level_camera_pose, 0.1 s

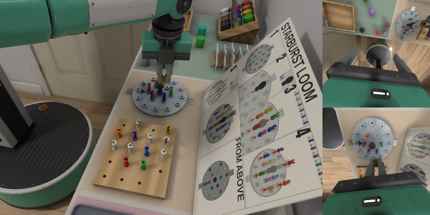R 23 395 474, -1 100 0, 100 1 0, 11. L -45 183 739, 0 100 0, -22 0 -98, 110. Camera 1302, 3 73 68, 100 -4 0
R506599368499600500600501500011 L489546435500600500478500402110

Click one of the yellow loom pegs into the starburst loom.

R509601382500600501587500450000
